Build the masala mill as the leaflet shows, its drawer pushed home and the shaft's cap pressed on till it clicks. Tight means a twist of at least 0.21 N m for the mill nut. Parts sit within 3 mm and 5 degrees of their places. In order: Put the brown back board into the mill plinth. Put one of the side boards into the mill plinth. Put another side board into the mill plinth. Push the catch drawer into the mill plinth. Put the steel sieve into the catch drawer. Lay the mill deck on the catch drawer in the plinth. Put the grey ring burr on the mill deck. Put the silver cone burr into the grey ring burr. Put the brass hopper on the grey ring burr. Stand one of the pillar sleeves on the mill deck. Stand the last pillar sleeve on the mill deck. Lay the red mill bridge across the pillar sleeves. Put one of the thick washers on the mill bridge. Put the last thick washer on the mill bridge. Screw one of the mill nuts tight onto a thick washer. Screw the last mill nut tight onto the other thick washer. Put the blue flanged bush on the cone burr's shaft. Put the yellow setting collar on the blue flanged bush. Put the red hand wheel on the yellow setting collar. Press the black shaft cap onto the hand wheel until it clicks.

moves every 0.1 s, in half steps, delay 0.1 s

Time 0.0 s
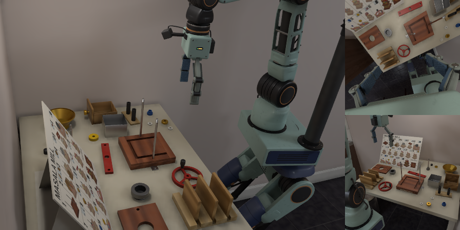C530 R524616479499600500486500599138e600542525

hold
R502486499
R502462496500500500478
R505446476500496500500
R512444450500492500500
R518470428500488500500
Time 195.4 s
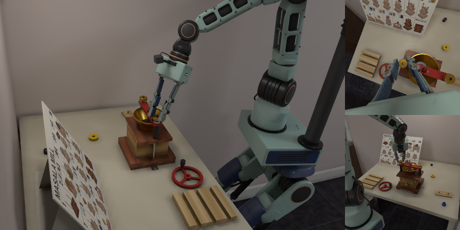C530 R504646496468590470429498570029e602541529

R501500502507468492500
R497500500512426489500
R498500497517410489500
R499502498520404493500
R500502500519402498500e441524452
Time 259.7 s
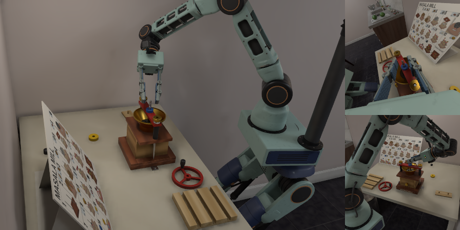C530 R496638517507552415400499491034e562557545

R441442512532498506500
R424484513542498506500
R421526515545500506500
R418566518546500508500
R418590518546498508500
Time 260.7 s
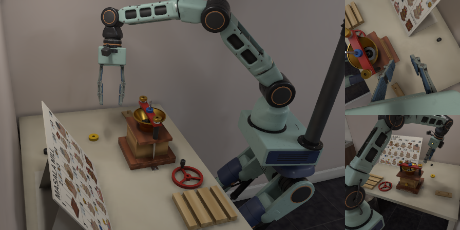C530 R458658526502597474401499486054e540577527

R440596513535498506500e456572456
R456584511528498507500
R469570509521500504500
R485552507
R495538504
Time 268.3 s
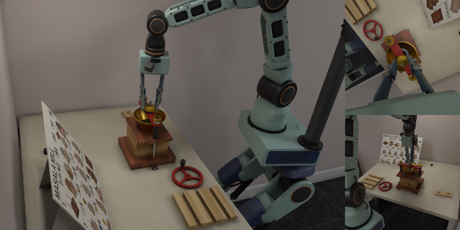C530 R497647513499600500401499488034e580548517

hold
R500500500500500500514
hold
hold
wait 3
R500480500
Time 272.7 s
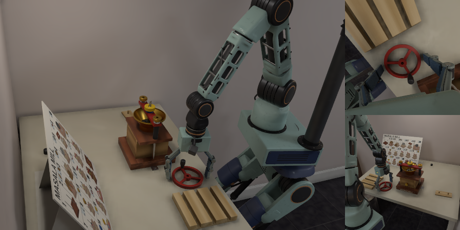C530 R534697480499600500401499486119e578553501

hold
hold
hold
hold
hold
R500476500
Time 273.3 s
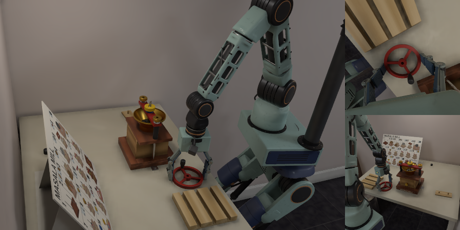C530 R534697480499600500401499486108e578553501

R500452500
R500428500
R498412501
R497402502
R492404506
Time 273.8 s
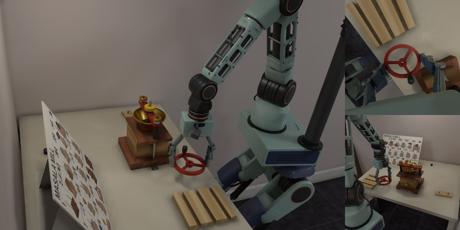C530 R534677480499600499401499486108e590546511

R483396511
R478392517
R476396521
R471410525
R454420535
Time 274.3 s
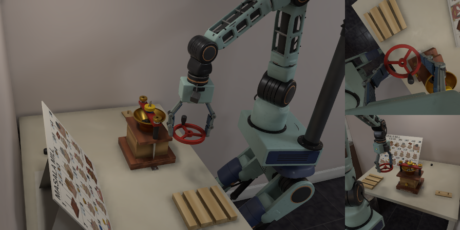C530 R529650485499600499401499486108e599542523

R438426550
R428428560500502500500
R426430561
R429436559
R433450554
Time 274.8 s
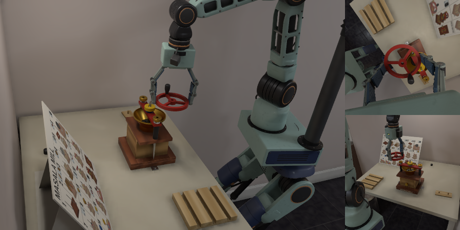C530 R511630501499600499401499487108e594543523

R434482553503502500500
R438516550e453514475
R454542538
R474550522
R490542510
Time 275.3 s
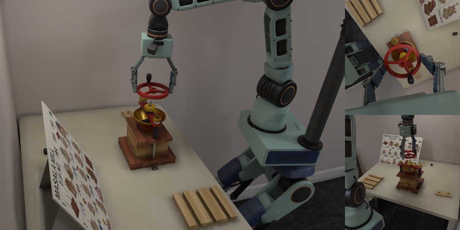C530 R497635513500600500401500488108e583547518

R497530502
R500516500
hold
hold
hold
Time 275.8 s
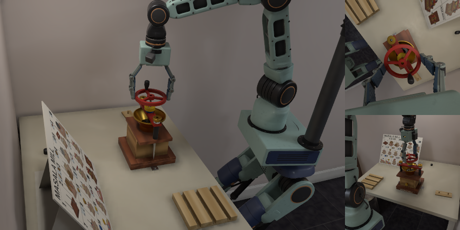C530 R497639513499600501401499488108e582547518

hold
R500502500
R502506499
R502510499
R500510500
R500510500
R501510502
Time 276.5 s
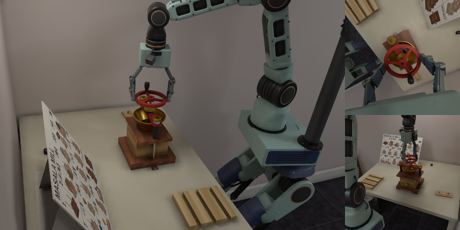C530 R497641513499600501401499488108e582547518

R501508502
R500508500
R499508498
R500510500
R500510500
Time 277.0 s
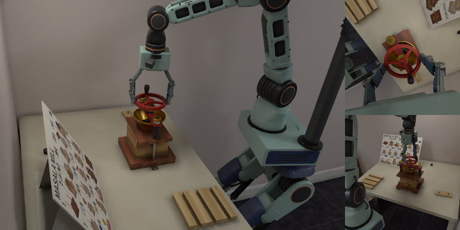C530 R497644513499600501401499488108e581547517

R500510500
R502508499
R502508499
R500506500
R500504500
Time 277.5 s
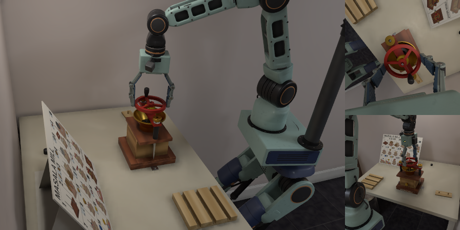C530 R497647513499600501401499488108e580548517

hold
hold
R500502500500530500500
R500502500498548501500
R500502500498510501500
R500502500500460500500
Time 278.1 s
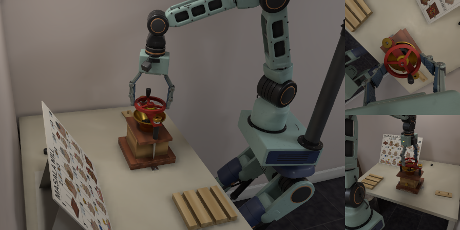C530 R497647513499600500400499507108e581548517

R500502500500436500500
R500502500500438500500
R500502500500488500500
R500502500500536500500
R500502500500536500500
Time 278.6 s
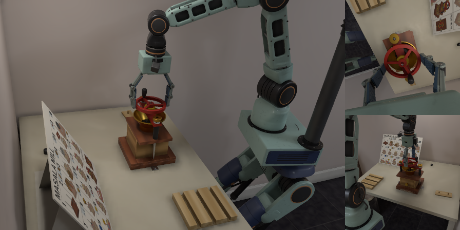C530 R497647513499600500403499477108e581547518

hold
hold
R500500500
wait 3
R500500500500500500513
hold
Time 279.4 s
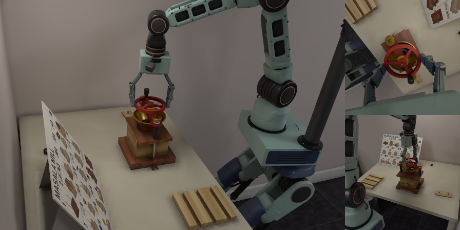C530 R497647513499600500401499488108e581548518

hold
hold
hold
hold
R500478500
R498454501
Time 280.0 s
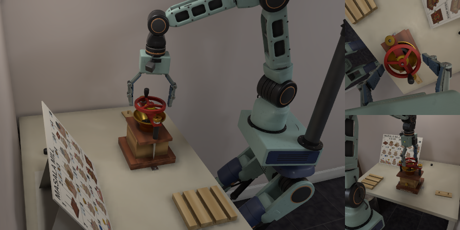C530 R497646513499600500401499488121e581547518

R493430500500504500500
R482420503498508501460
R457432510498520504460
R434458515499532508460
R415496514496540511460
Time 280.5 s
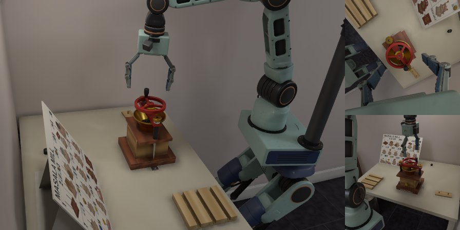C530 R491628515496600499400496499110e579548519

R407528513494546512460
R396550512493552513460
R391558505491554514462
R392558500489554516500e431548475
R400556494489550516500e439550476
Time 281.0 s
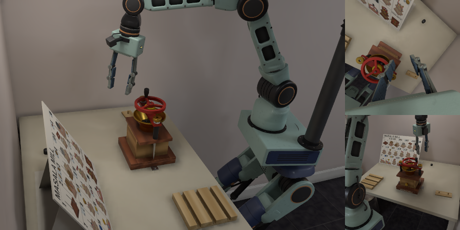C530 R464638518485599497411487544039e560559513

R401562485487550515500e440554481
R395570482485552517500e435564481
R393574476484552515500
R395574467482552516500
R397574460481552515500
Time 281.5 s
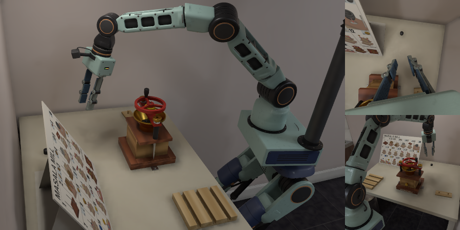C530 R437655513471596495443487581037e542578509

R403572458481550515500
R414566457481544515500
R426560459483536513500
R447558470486526508500
R467558483492516506500
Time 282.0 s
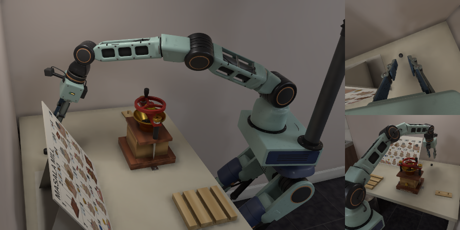C530 R414672503460591494479497598037e529602508

R484546492496508505500
R495532496
R500516500498500501500
hold
hold
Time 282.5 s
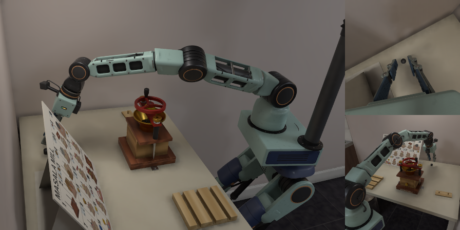C530 R411681501457590494485499599037e528606508

hold
hold
R499516498
R499534498
R500546500
R501542502
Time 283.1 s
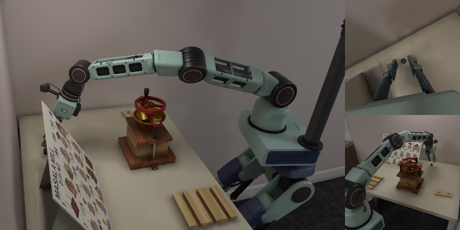C530 R411686501458590494485499599037e527609508

R500532500
R500524500
R500512500
hold
hold
